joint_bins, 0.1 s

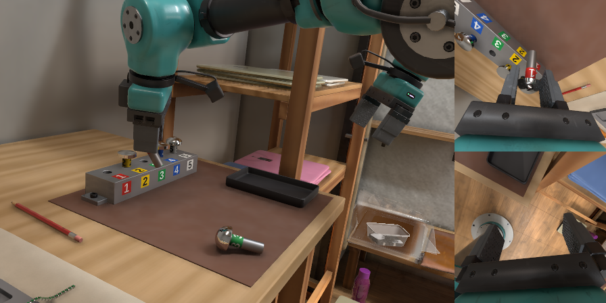R joints -7 17 130 -48 19 -169, 547 -237 153, 37 13 -92, 58 -81 12, 94. L joints -15 66 40 -11 67 45, 856 74 116, 16 -20 -97, -45 86 -25, 34. Camera 457 582 281, 43 -87 -26, -88 -47 11

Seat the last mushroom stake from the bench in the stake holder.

128 128 128 128 128 128 255 127 131 122 120 126 118 0
